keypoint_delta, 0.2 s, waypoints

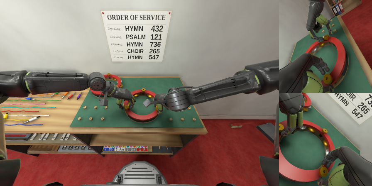R 104 442 305, 0 100 -1, -10 1 99, 35, tips 15 22 124, 23 72 125, 7 72 125, -10 41 62, -21 39 57. L -75 442 319, -1 100 -1, -96 -1 -27, 34, tips 15 -22 124, 24 -71 126, 7 -71 125, -10 -41 63, -21 -40 57. Base. Head 0 46. Camera 517, 0 72 70, 100 0 0

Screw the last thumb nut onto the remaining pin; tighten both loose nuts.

R500500501511500507489500493t500500500i500499500m500499500r500500502l500500501 L500500500509500490491500510t500500500i500500500m500499500r500500501l500500501 B500500500
